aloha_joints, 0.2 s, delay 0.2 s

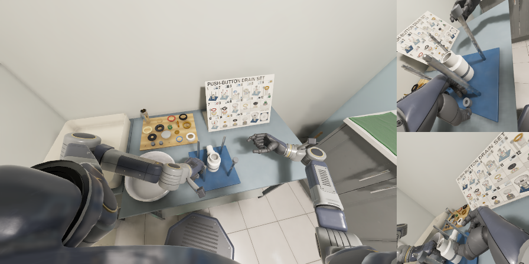R joints 56 37 -59 62 115 -83 -10, 478 -148 155, -42 90 -14, 90 43 0, 27, tips 15 17 124, 15 76 125, 6 44 74, -10 41 66, -21 39 60. L joints 52 62 -131 124 6 -64 76, 330 76 39, 0 0 -100, -91 41 0, 33, tips 15 -23 124, 23 -71 126, 6 -71 125, -10 -40 66, -21 -39 59. Torso joints 629. Base. Head 13 52. Camera 107 17 664, 60 14 -79, 23 -97 0
[0.911, 1.073, -2.291, 2.160, 0.100, -1.125, 1.331, 0.34, 0.015, -0.023, 0.124, 0.023, -0.071, 0.126, 0.006, -0.071, 0.125, -0.010, -0.040, 0.066, -0.021, -0.039, 0.059, 0.974, 0.643, -1.032, 1.087, 2.012, -1.457, -0.174, 0.29, 0.015, 0.017, 0.124, 0.015, 0.076, 0.125, 0.006, 0.044, 0.074, -0.010, 0.041, 0.066, -0.021, 0.039, 0.060, 0.629, 0.000, 0.000, 0.000, 0.230, 0.901]

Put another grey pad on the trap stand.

[0.921, 1.052, -2.322, 2.124, 0.063, -1.095, 1.340, 0.34, 0.015, -0.023, 0.124, 0.023, -0.070, 0.125, 0.006, -0.071, 0.125, -0.010, -0.040, 0.066, -0.021, -0.039, 0.059, 0.974, 0.643, -1.032, 1.087, 2.012, -1.457, -0.174, 0.29, 0.014, 0.017, 0.124, 0.016, 0.076, 0.125, 0.006, 0.044, 0.075, -0.010, 0.041, 0.066, -0.021, 0.040, 0.060, 0.629, 0.000, 0.000, 0.000, 0.230, 0.901]
